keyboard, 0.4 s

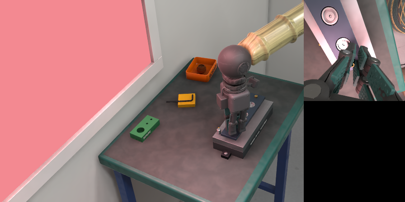R 133 856 909, 1 100 0, 29 0 -96, 8. Camera 1746, -8 62 78, 99 13 0

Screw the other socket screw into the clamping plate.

> a2 s11 e46 x8
